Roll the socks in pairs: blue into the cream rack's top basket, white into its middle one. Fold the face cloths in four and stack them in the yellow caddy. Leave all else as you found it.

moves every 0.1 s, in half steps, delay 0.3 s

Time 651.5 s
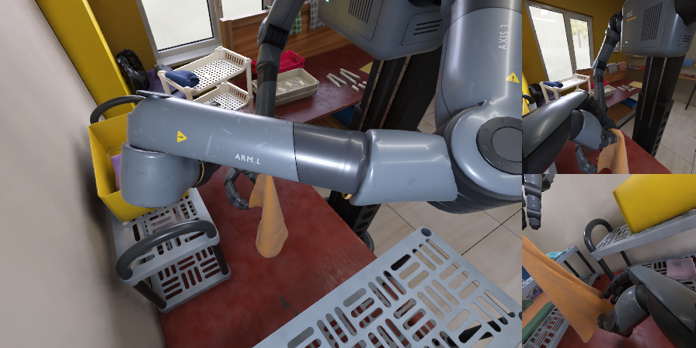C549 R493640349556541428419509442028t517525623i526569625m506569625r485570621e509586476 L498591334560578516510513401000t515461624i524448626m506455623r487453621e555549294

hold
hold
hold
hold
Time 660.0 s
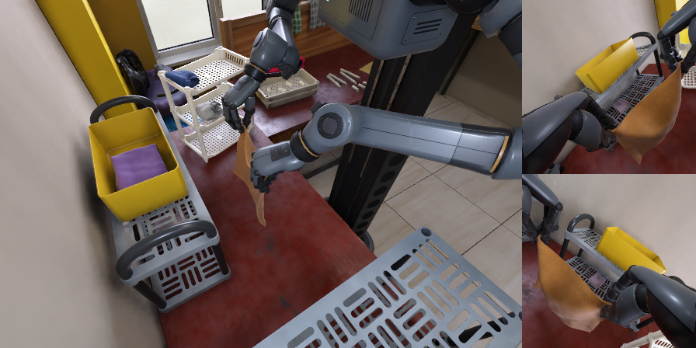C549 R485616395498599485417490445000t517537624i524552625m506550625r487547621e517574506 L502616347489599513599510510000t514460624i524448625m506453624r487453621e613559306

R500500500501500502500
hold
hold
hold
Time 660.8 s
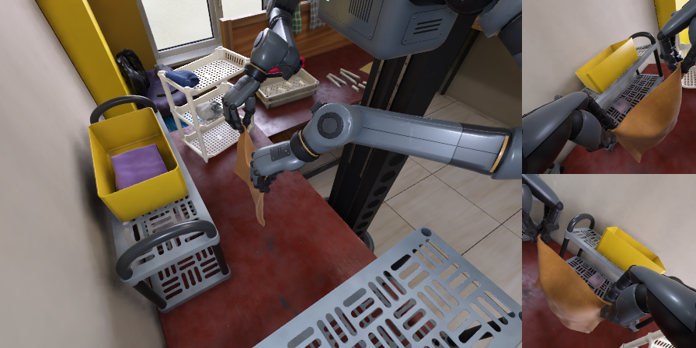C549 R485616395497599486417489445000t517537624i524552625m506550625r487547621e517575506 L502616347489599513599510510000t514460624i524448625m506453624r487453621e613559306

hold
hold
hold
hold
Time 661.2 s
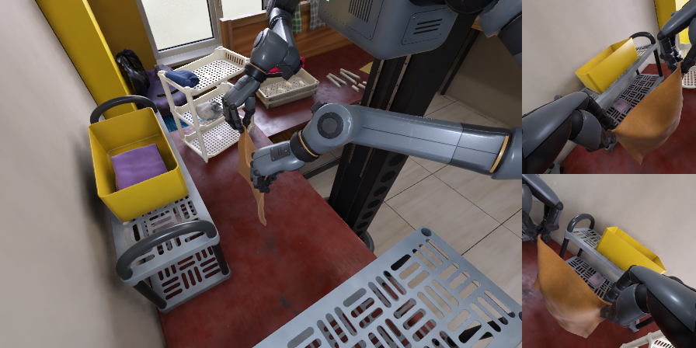C549 R485616395497599486417489445000t517537624i524552625m506550625r487547621e517575506 L502616347489599513599510510000t514460624i524448625m506453624r487453621e613559306

hold
hold
hold
hold
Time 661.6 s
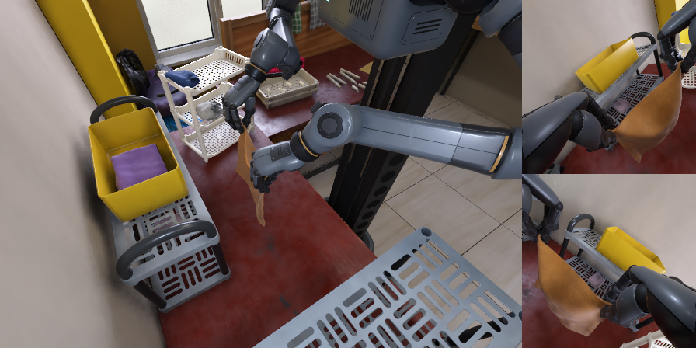C549 R485616395497599486417489445000t517537624i524552625m506550625r487547621e517575506 L502616347489599513599510510000t514460624i524448625m506453624r487453621e613559306

hold
hold
hold
hold
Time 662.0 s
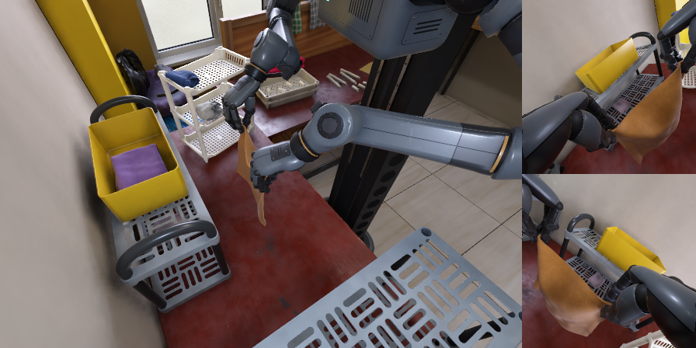C549 R485616395497599486417489445000t517537624i524552625m506550625r487547621e517575506 L502616347489599513599510510000t514460624i524448625m506453624r487453621e613559306

hold
hold
hold
hold
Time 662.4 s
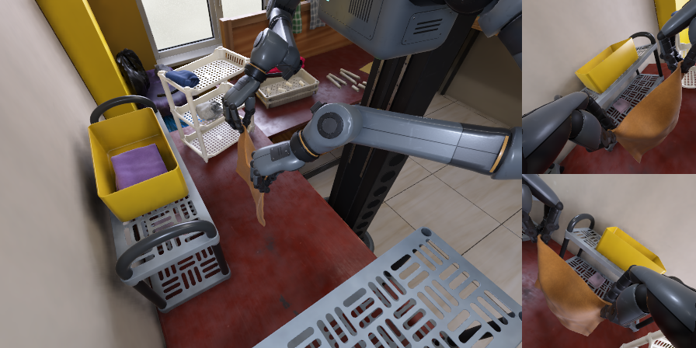C549 R485616395497599486417489445000t517537624i524552625m506550625r487547621e517575506 L502616347489599513599510510000t514460624i524448625m506453624r487453621e613559306

hold
hold
hold
hold
hold
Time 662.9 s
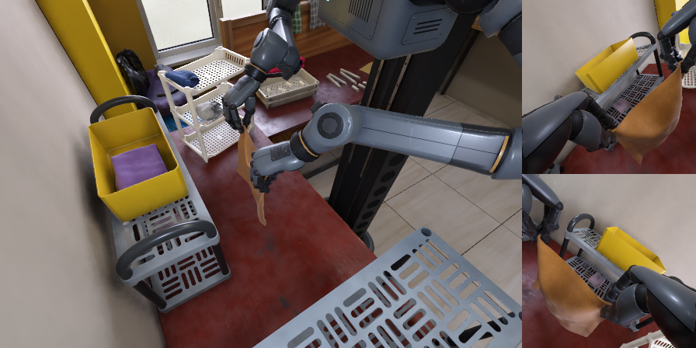C549 R485616395497599486417489445000t517537624i524552625m506550625r487547621e517575506 L502616347489599513599510510000t514460624i524448625m506453624r487453621e613559306

hold
hold
hold
hold
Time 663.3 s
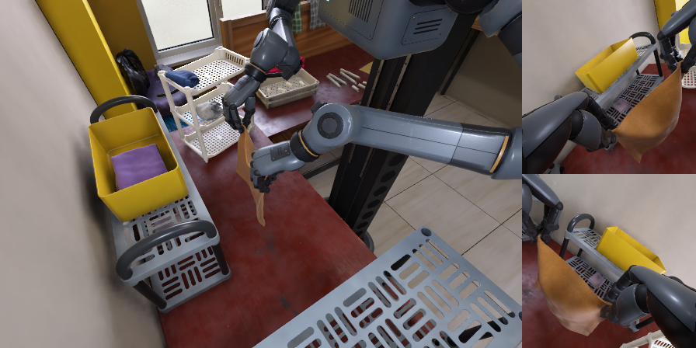C549 R485616395497599486417489445000t517537624i524552625m506550625r487547621e517575506 L502616347489599513599510510000t514460624i524448625m506453624r487453621e613559306

hold
hold
hold
hold
hold
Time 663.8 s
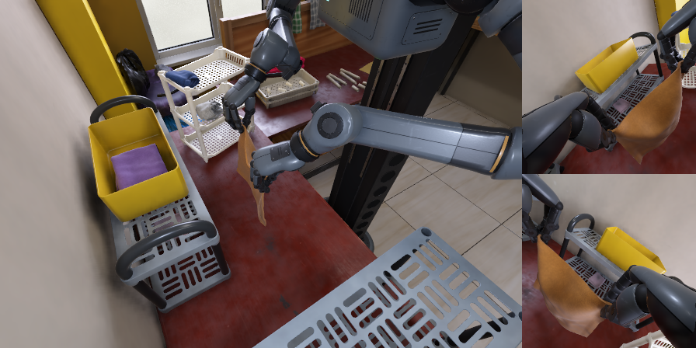C549 R485616395497599486417489445000t517537624i524552625m506550625r487547621e517575506 L502616347489599513599510510000t514460624i524448625m506453624r487453621e613559306

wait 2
R508506503 L507504501500502500500
R516514505503502501500e506502504 L516508505501504502500
R525524510504502504500 L526516507499506503500
R530530512504502507500 L530524507499506503500
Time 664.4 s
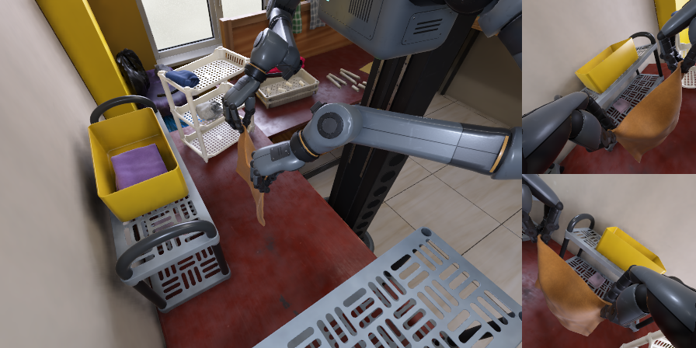C549 R485616395497599486417489445000t517537624i524552625m506550625r487547621e517575506 L502616347489599513599510510000t514460624i524448625m506453624r487453621e613559306

R529538510502502508500 L528532506500504504500
R523542506499502507500 L523538506501502506500
R516546505495502509500 L518542505501502511500
R512548505494500510500 L511546504500500513500
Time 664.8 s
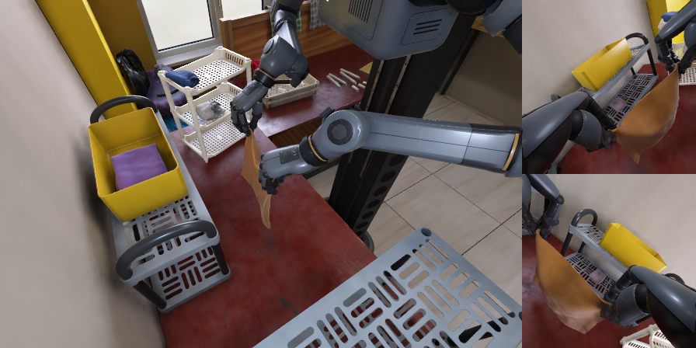C549 R490622398493599488417488446000t517537624i524552625m506550625r487547621e521575507 L507620348487598513599512505000t514460624i524448625m506453624r487453621e618557308

R502546504494498510500e513502503 L503546501499500512500
R490542498495500507500e503504496 L492544497500500509500
R477538494496500506500e496508488 L478538491499500507500
R468534489496500504500e493510486 L467534487499500507500
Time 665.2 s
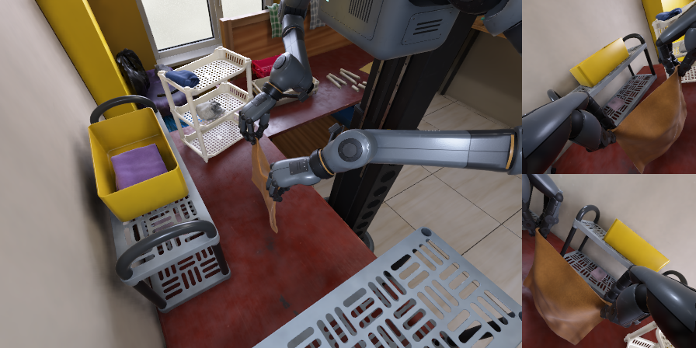C549 R493632399486598485418480447000t517537624i524552625m506550625r487547621e527577508 L510630349480597513598520505000t514460624i524448625m506453624r487453621e625561317

R465532488496500504500e492510484 L465532488501500506500
R465532488496500506500e491510482 L465530488501500506500
R468530489496500506500 L468530489499500507500
R468530489496500506500 L467530487499498507500
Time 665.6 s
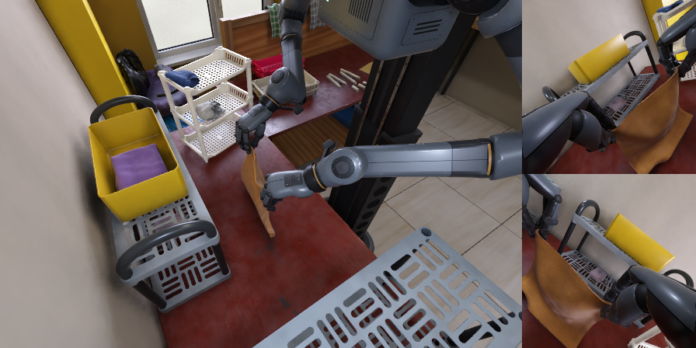C549 R486641396481597482419474448000t517538624i524552625m506550625r487547621e527579505 L504639347474596513597526504000t514460624i524448625m506453624r487453621e622569324

R465528488495500507500 L467530487500498509500
R463528489495500507500 L465530488500500509500
R465530488496500506500 L465530488499500507500
R465530488496500506500 L465528488499500507500
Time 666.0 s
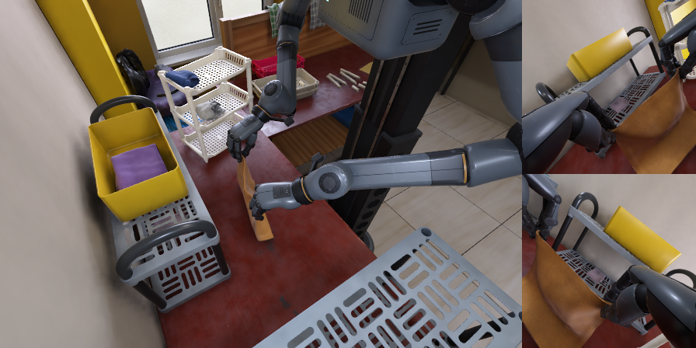C549 R480646394477595480420470448000t517538624i524552625m506550625r487547621e525581502 L498644345469594512595530505000t514460624i524448625m506453624r487453621e618575327

R465530488495500507500 L467528487499500507500
R466530490496500506500e483508475 L467530487499500507500
R468530489496500506500 L467530487500500509500
R465528488496500506500 L467528487500500509500
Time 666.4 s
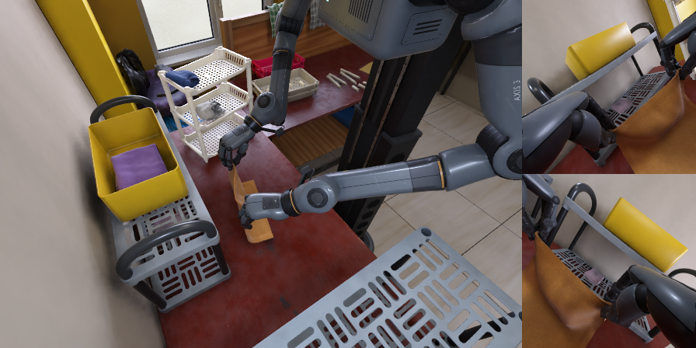C549 R472653391472593476422464450000t517538624i524552625m506550625r487547621e524583497 L490651342464592512593536504000t515460624i524448625m506453624r487453621e612581332

R473524491496498504500 L473524491
R481516494 L480518492500500504500
R490508498498500501500
L498502501
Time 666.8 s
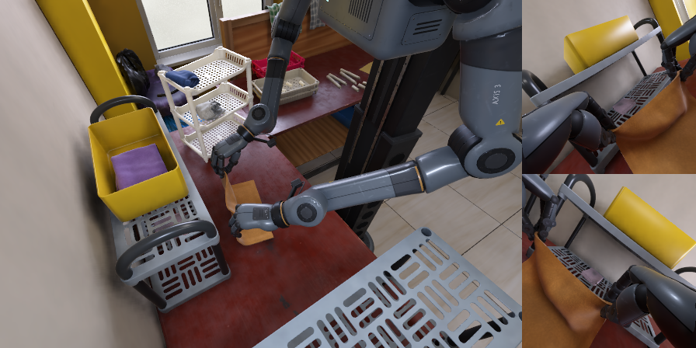C549 R465659389468591474423459451000t517538624i524552625m506550625r487547621e521585491 L482657339459590512591541504000t515460624i524448625m506453624r487453621e605586338

hold
hold
hold
hold
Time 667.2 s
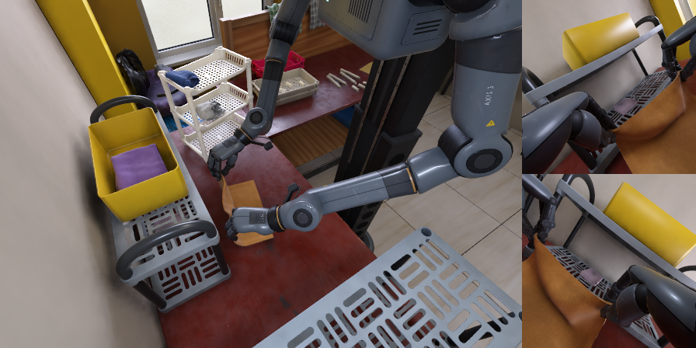C549 R463661388468591473424458451000t517538624i524552625m506550625r487547621e520586489 L480659339457590512590543504000t515460624i524448625m506453624r487453621e601588340

hold
hold
R504500503499500503500 L504500496
R506502508 L510504493499500503500
R512504512497500504500 L514508497500500504500
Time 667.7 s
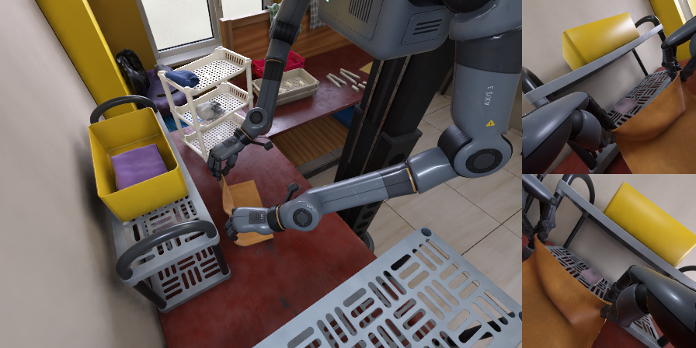C549 R463661388468591473424458451000t517538624i524552625m506550625r487547621e520586489 L480659339457590512590542504000t515460624i524448625m506453624r487453621e601588340

R519506511496500506500 L519510502501500506500
R523510511496500506500 L521512505499500507500
R524512508496498506500 L521514505499500507500
R521514507496498506500 L519514506499502507500
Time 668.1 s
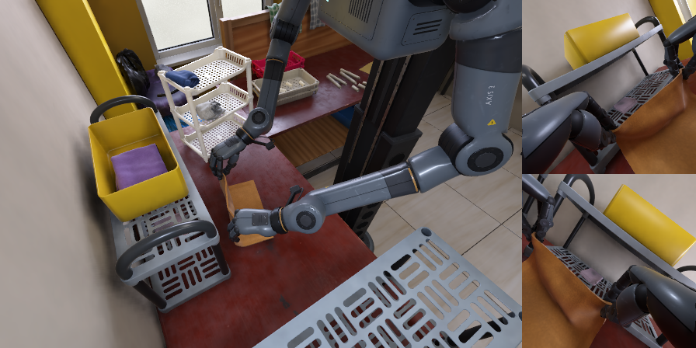C549 R464661389466590472425456451000t517538624i524552625m506550625r487547621e520586490 L482660338456589512590544504000t515460624i524448625m506453624r487453621e602588341

R519514506496498506500 L521514505499502507500
R516512505497498504500 L516512505501502506500
R512508505497498504500 L511510504
R505504502498500501500 L506506504501500502500
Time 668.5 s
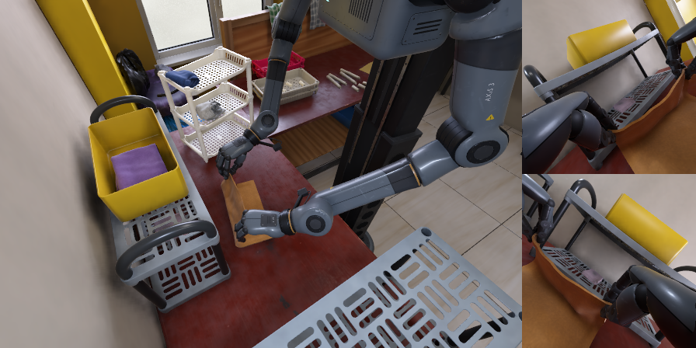C549 R469664391461587469428450452000t517538624i524552625m506550625r487547621e521586491 L487663339451586512587549503000t515460624i524448625m506453624r487453621e605589349

hold
hold
hold
hold
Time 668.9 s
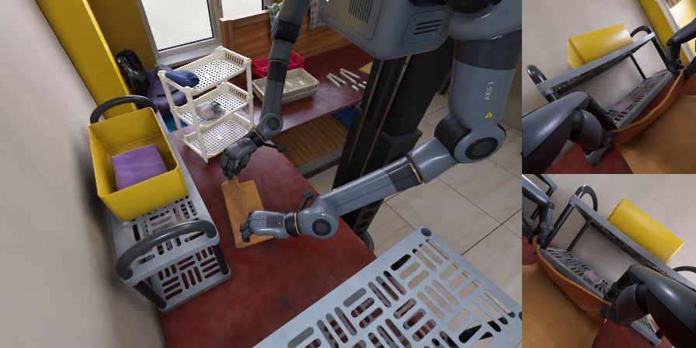C549 R471665392460586467429448452000t517538624i524552625m506550625r487547621e521586491 L489664340449585513586552503000t515460624i524448625m506453624r487453621e605589350

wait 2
R505504502499500503500 L507504501499500503500
R512508505497500504500 L513510503500502504500
R518514509496500506500 L520516504501502506500
R523518511496500506500 L522520505499502507500
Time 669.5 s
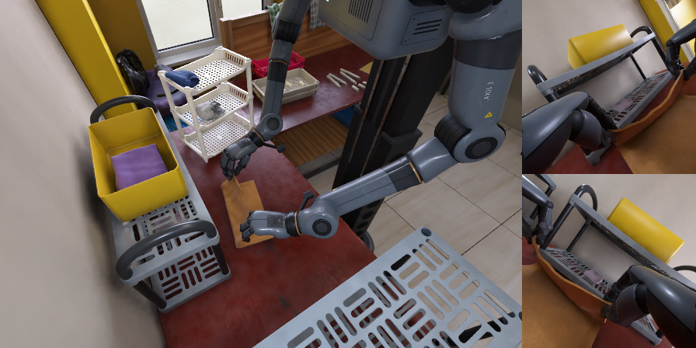C549 R471665392460586467429448452000t517538624i524552625m506550625r487547621e521586491 L489664340448585512585552503000t515460624i524448625m506453624r487453621e605589350

R524518508496500506500 L526522507499502507500
R527520509496500504500 L527522509501502506500
R527520509497500504500 L527522509500500504500
R527518509497500504500 L527520509500500504500
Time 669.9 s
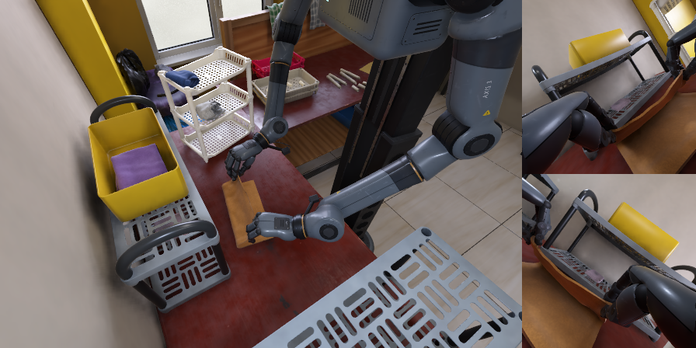C549 R476669394456583465431444454000t517538624i524552625m506550625r487547621e522586489 L494668341444582513583556501000t515460624i524448625m506453624r487453621e605589354

R527518509497500504500 L527518509500500504500
R523520511 L524520508
R516524505499500503500 L516526505501500502500
R507528501 L506528504
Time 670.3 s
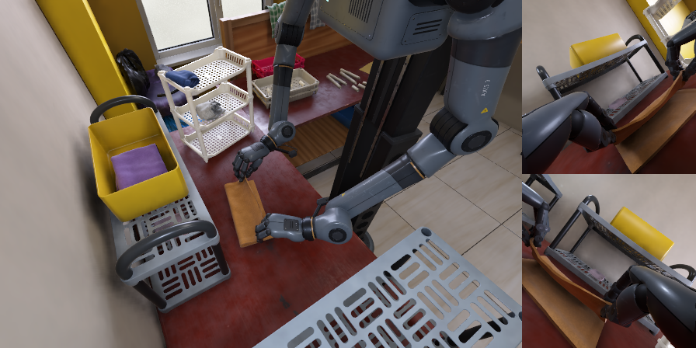C549 R482673396454580463433441456000t517538624i524552625m506550625r487547621e524587488 L499673343441580513580559501000t515460624i524448625m506453624r487453621e606589357

R500524500 L500526500
R497518499 L497520499
R498510501
hold
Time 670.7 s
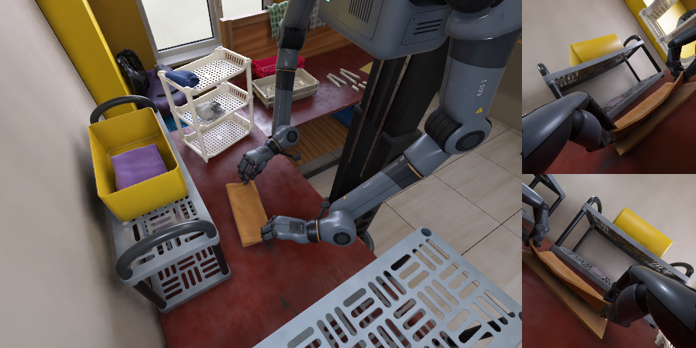C549 R484678397452579462434439456000t517538624i524552625m506550625r487547621e525589484 L502678344440579513580560501000t515460624i524448625m506453624r487453621e602590357

hold
R500500500
hold
Lm500504498
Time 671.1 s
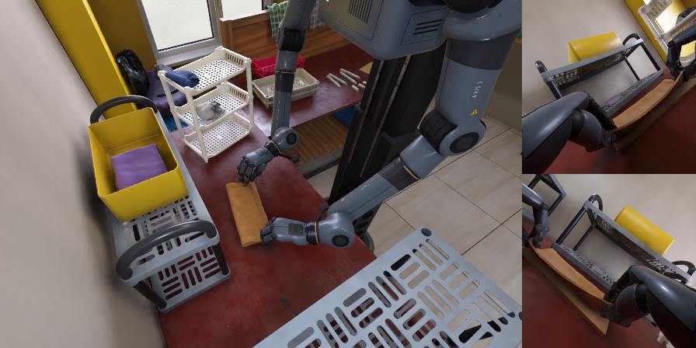C549 R483679397453580462434440456000t517538624i524552625m506550625r487547621e525589483 L501679344440579513580560501000t515460624i524448625m506453624r487453621e601591357

R499498498t501513495i499493497m500499498r500506501 L497500499t504488496i499508497m500498500r499494500
R496496497t500498499i501507500m500511500r499511500 L496498500t503504499i501494499m500488501r499487500
R495496498t500488499i501514500m500517499r498522502 L496496500t502515500i501486500m500484501r498480500
R495496498t500485500i502517499r499517501 L496494500t502517500i502483499m500482501
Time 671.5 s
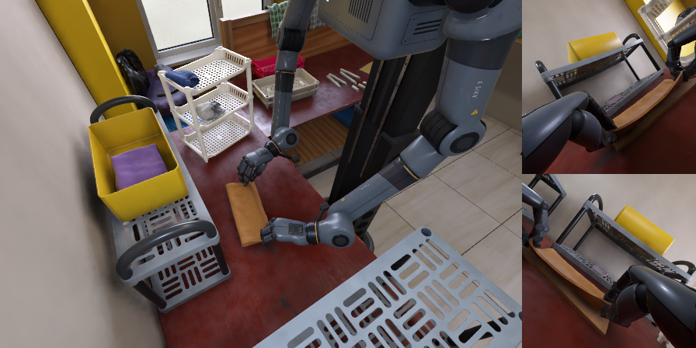C549 R483679397453580462434440456000t517538624i524552625m506550625r487547621e525589483 L501679344440579513580560501000t515460624i524448625m506453624r487453621e601591357

R496496497m500511499r499511500 L496494500t501515500i501485499m500487500
R496494497t500494500i501506499m500505500 L494494501t500506500i501494499r500496500
R496494496t500499500i500501500r500501499 L494496501t500501500i500499500r500498500
R496496497 L496496500
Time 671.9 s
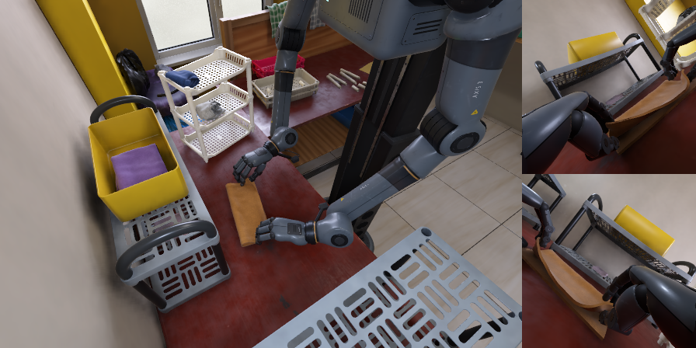C549 R483679396453580462434440456022t517527623i525566625m506566624r486567622e524589483 L500678344440579513580560501022t517473623i525434625m506436625r486434621e601591357

R496496497 L496496500
hold
hold
hold
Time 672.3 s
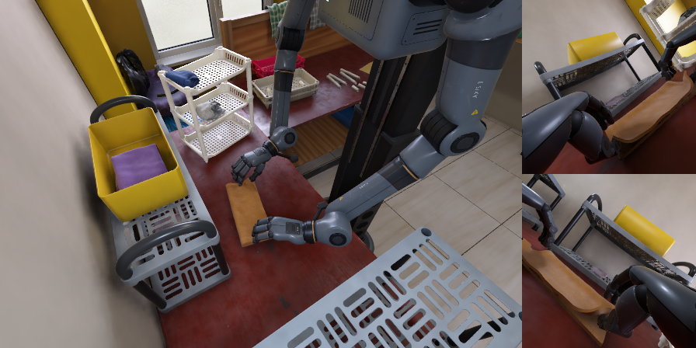C549 R482678396453580462434440456028t517524623i526569625m506569624r485569621e524589483 L499677344440579513580560501029t517476623i526431625m506431624r485431621e601591357

R510498506 L514498502
R524498513 L529496504
R538494523502498499500 L545492505499500498500
R546486526501498497500 L552486506498498496500e546482520
R542476526504498494500 L551478504496496488500
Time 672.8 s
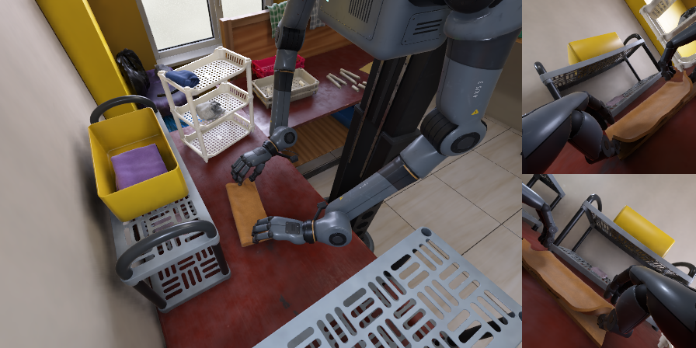C549 R482677396453580462434440456028t517524623i526569625m506569624r485569621e524589484 L500677344440579513580560501029t517476623i526431625m506431624r485431621e602590357

R534470523506498490500 L538468504495494480500
R516470519507498488500 L518466505493492477500
R504472513508498489500 L502468504494492474500
R496476511506498490500 L493470504496492473500
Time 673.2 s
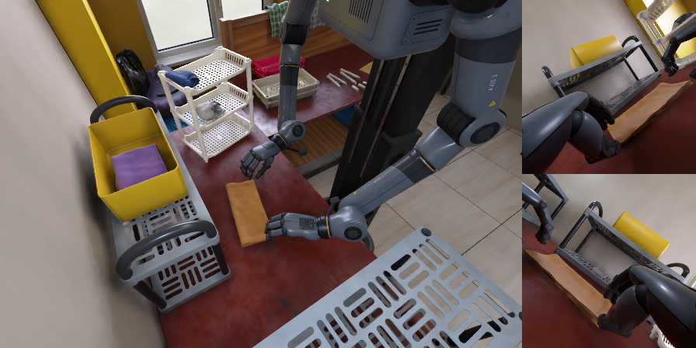C549 R491674401455581463433442454028t517524623i526569625m506569624r485569621e528587492 L510674345444582511583556502029t517476623i526431625m506431624r485431621e612586361

R498480510505498491500 L489470505494494474500
R495480509505498493500 L489472510494494474500
R498480510505498493500 L490472512494494474500
R498482510505500493500 L487474511496494473500
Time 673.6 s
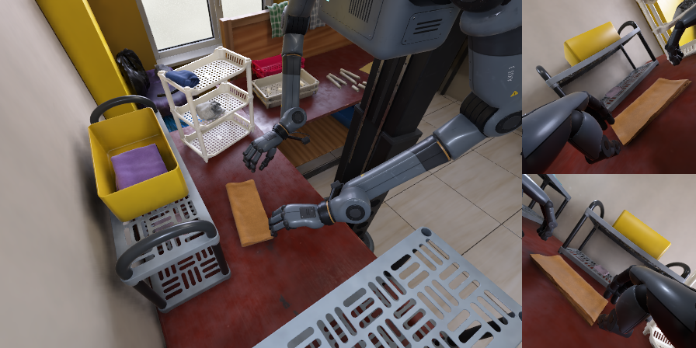C549 R493669405463587468429451450028t517524623i526569625m506569624r485569621e530582501 L512668346460592505592540505029t517476623i526431625m506431624r485431621e621581361

R497482508504500494500 L486474512496496473500
R495482509504500494500 L487476513496496473500
R495484509505498493500 L485478514496496473500e466508445
R496484511505498493500 L484478517495498471500
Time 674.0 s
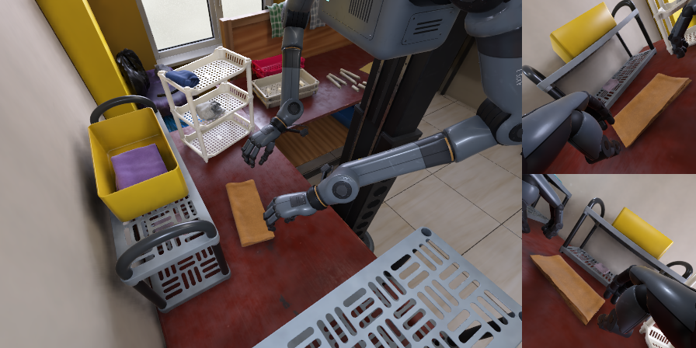C549 R493664407468590471427457447028t517524623i526569625m506569624r485569621e530579505 L511662348479598500597521508029t517476623i526431625m506431624r485431621e623580351

R495482512505500493500 L483476520495498471500
R495480513506498490500 L477478525496498473500
R494476514506498490500 L470480530495502476500
R492478515507498492500 L468486534495512485500
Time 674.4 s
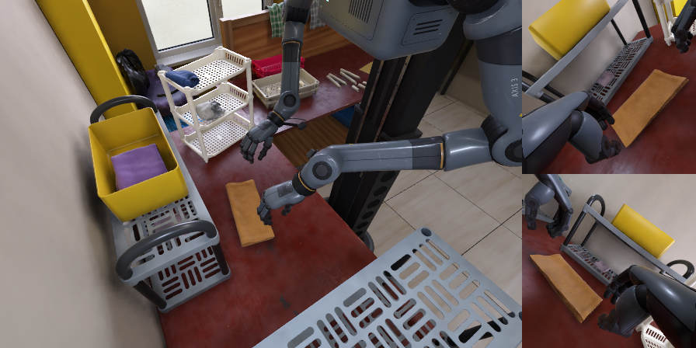C549 R492660409474593474425464445028t517524623i526569625m506569624r485569621e531576510 L508657351502600495599499510029t517476623i526431625m506431624r485431621e614582338

R492482511507498492500 L469492531496522493500
R493486508505498493500 L474496524498526496500
R496488504504498496500 L479498517499528498500
R497492504503498496500 L483498515499528498500
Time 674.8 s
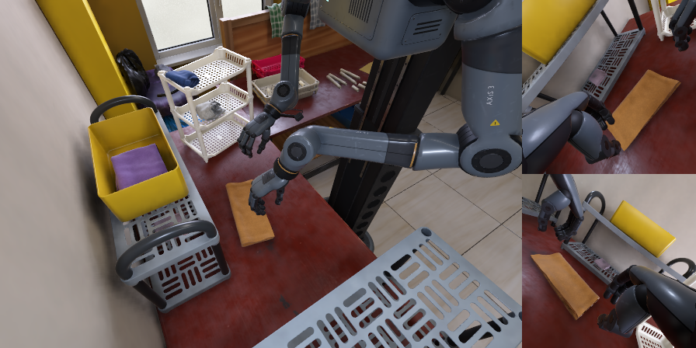C549 R491656413481596479424472442028t517524623i526569625m506569624r485569621e529572514 L502653358515598491599485506029t517476623i526431625m506431624r485431621e602587337

R497494504501498497500 L483498515499528498500
R496494504502498499500 L482498513500528500500
R495494503502498499500 L484498512500528500500
R496496502 L486500512500528500500
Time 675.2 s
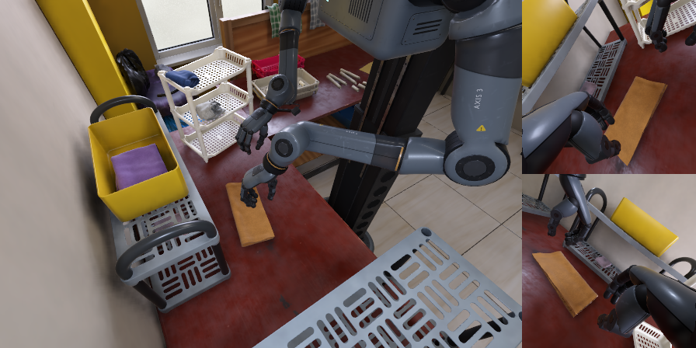C549 R490654414485597481424476440028t517524623i526569625m506569624r485569621e527570515 L498653361515598486597483485029t517476623i526431625m506431624r485431621e596587332

R498498501501498497500 L485500510500526500500
R496498502 L486498512500526500500
R496498502502498499500 L486498512500528500500
R496498502 L486498512500528500500
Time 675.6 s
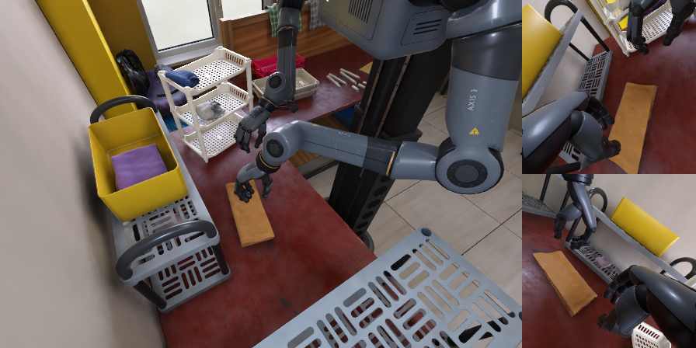C549 R489653414486597482424477439028t517524623i526569625m506569624r485569621e526569516 L494653364512598483593483468029t517476623i526431625m506431624r485431621e591586328

L486500512500526500500
R498498501 L488500508500522500500
L492500506502516499500
L495498503503508501500
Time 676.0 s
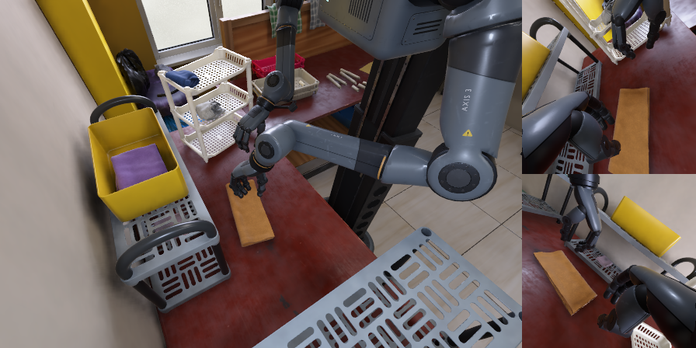C549 R489653415487598483425479438028t517524623i526569625m506569624r485569621e525568516 L491652366508598480583482447029t517476623i526431625m506431624r485431621e584584322

hold
R500500500 L502500499500500500500
hold
L500500500t500503500i500497500m500497500r500497500
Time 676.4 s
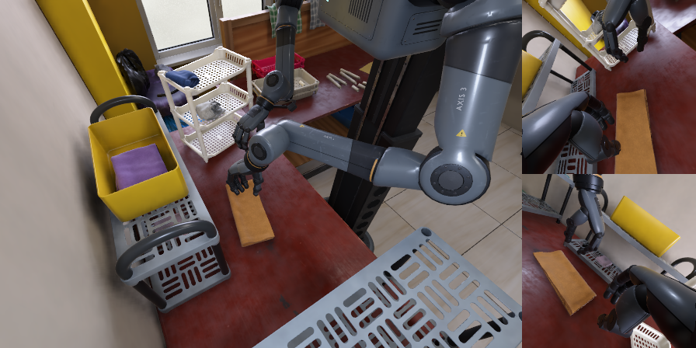C549 R488652415487598483425479438028t517524623i526569625m506569624r485569621e525568516 L489652367506598480577483439029t517476623i526431625m506431624r485431621e581584321

L498500501500504500500t500509500i501491500m500491500r499491500
L496502502503510501500t500514500i501486500m500486500r499488500
L496506502505516502500t500514500i501486500m500486500r499487500
L496508502507520501500r499491500
L497512504507520501500
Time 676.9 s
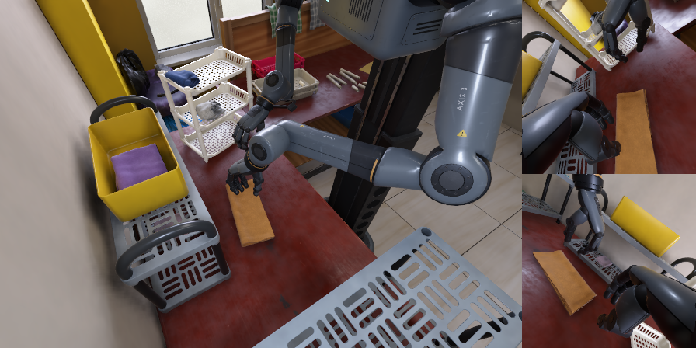C549 R488652415487598483425479438028t517524623i526569625m506569624r485569621e525568516 L489652368505598480576483437039t517481623i526425625m506425624r485425621e580583320

L495514503507520501500
L496516502507520501500
L495516503507522501500r500499500
L496522502508522498500
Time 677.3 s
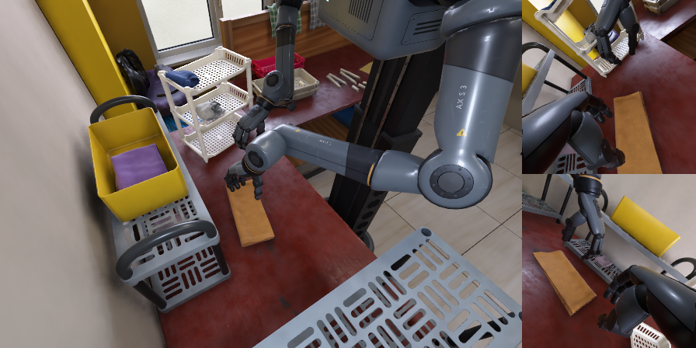C549 R488652415487598483425479438028t517524623i526569625m506569624r485569621e525568516 L488654368502599483568486428061t517492623i527414625m506414624r484415621e578581317

L496524502508520498500
L496530502509520500500
L495532503509520500500
L495538503509520500500
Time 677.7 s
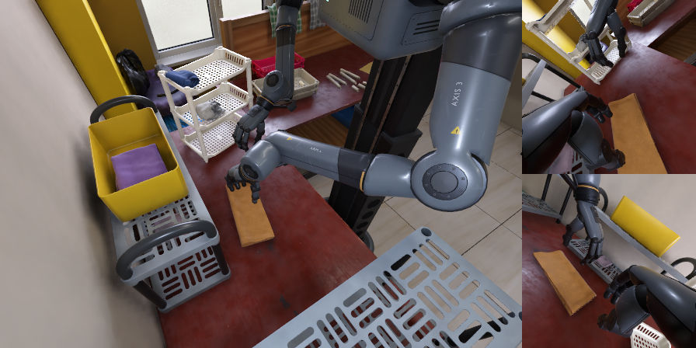C549 R488652415487598483425479438028t517524623i526569625m506569624r485569621e525568516 L487658369500599488555490417062t517493623i527414625m506414624r484414621e572579314

L496542502509520500500
L498544501508516498500
L498544501508512498500
L498544501506510499500
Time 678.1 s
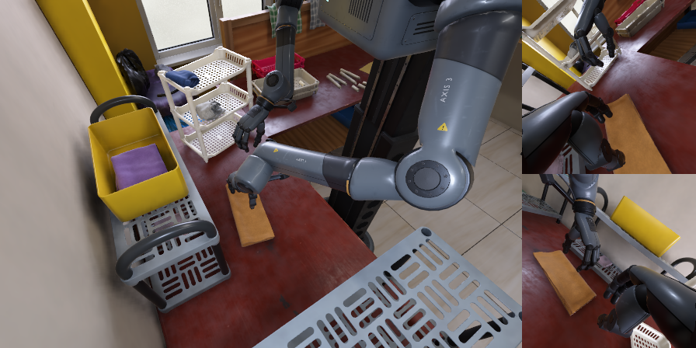C549 R488652415487598483425479438028t517524623i526569625m506569624r485569621e525568516 L486667369499600495540496409062t517493623i527414625m506414624r484414621e563577313

L498544501504508500500
L500536500504506500500
L502526499
L500512500
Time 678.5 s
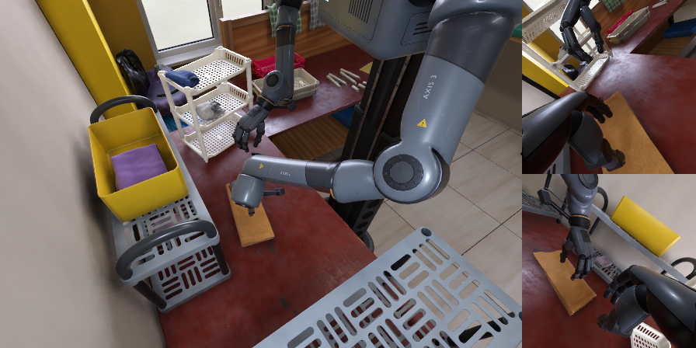C549 R488652415487598483425479438028t517524623i526569625m506569624r485569621e525568516 L485677370499600501532501405062t517493623i527414625m506414624r484414621e557579318

L501504502
hold
hold
hold
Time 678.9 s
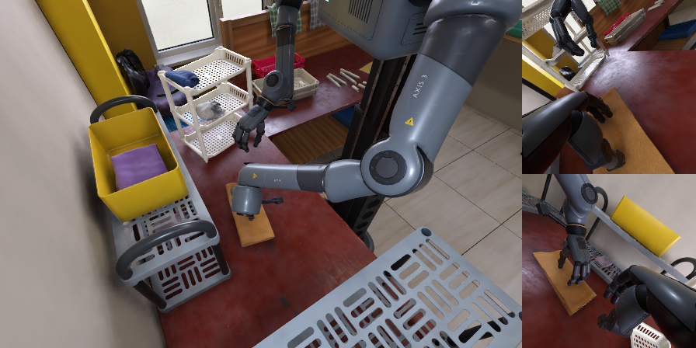C549 R488652415487598483425479438028t517524623i526569625m506569624r485569621e525568516 L485681370499600502530502405062t517493623i527414625m506414624r484414621e556580320

hold
L500502500t500494500i500505500m500505500r500505500
L500504500
Li500505500m500505500
Lt500495500i500505500m500505500r500505500
Li500505500m500505500r500505500
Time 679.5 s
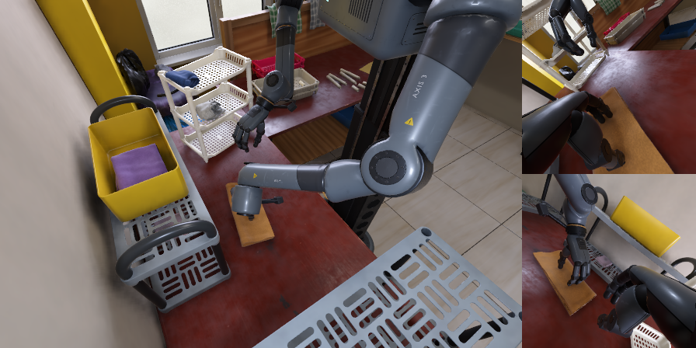C549 R488652415487598483425479438028t517524623i526569625m506569624r485569621e525568516 L486681370499600502530502405059t517491623i527416625m506416624r484416621e556580320

Lt500495500i500505500m500505500r500505500
Li500505500m500505500r500505500
Lt500496500i500505500m500505500r500506500
Lt500496500i500505500m500505500r500506500
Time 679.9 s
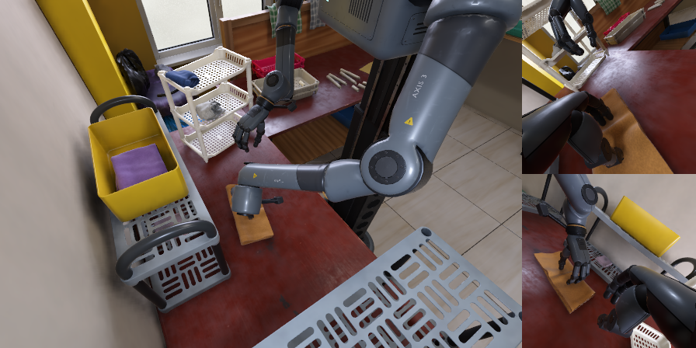C549 R488652415487598483425479438028t517524623i526569625m506569624r485569621e525568516 L485682370499600502530502405048t516487623i526422625m506422624r485422621e556580321

Lt500495500i500505500m500505500r501506500
Li500505500m500505500r501506500
Lt501495500i500505500m500505500r501506500
Lt501495500i500505500m500505500r501506500
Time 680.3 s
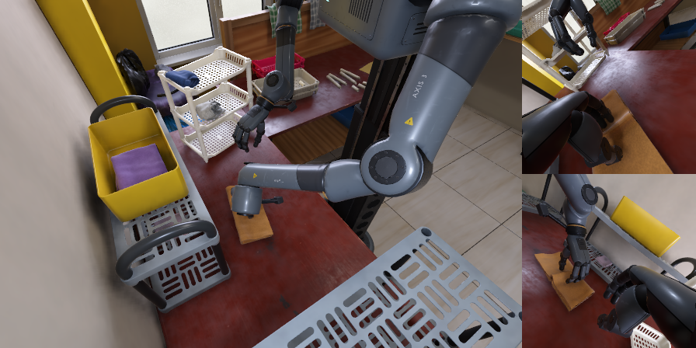C549 R488652415487598483425479438028t517524623i526569625m506569624r485569621e525568516 L485682370499600502530502405040t516484623i526427625m506428624r485429621e556580321

Lt500495500i499505500m500505500r501506500
Lt500495500i499505500m500505500r501506499
Lt500495500i499506500m500505500r501506499
Lt500495500i499506500m500505500r501506500
